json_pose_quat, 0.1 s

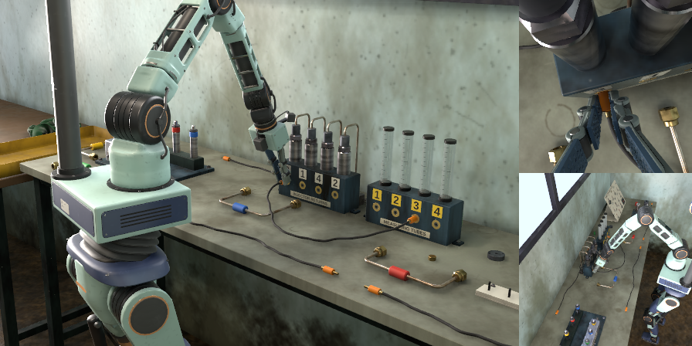R 581 210 67, 39 8 -92, 20 -98 0, 13. Base. Camera -597 -1366 700, 54 78 -30, 82 -57 1
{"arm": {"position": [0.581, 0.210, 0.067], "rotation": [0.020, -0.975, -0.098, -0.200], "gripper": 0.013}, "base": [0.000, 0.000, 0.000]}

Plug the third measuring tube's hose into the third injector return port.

{"arm": {"position": [0.575, 0.208, 0.067], "rotation": [0.019, -0.975, -0.098, -0.196], "gripper": 0.000}}
